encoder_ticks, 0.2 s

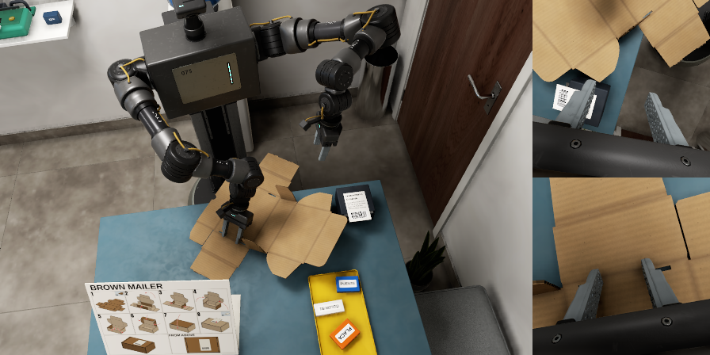R joints 86 -12 -123 79 -84 -19 54, 541 -77 18, 37 -40 -84, -74 -67 0, 48. L joints 125 49 -112 119 -70 24 64, 467 279 289, 5 -22 -97, -99 13 -8, 60. Torso joints 802. Base. Camera 1265 -56 1489, -53 10 -84, 29 95 -7
3028,1911,644,2946,1096,1837,2666,48,3472,2607,775,3403,1251,2318,2780,60,802,0,0,2048

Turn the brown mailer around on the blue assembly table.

3035,1899,615,2920,1093,1910,2752,40,3421,2580,788,3497,1300,2226,2930,60,804,0,0,2048
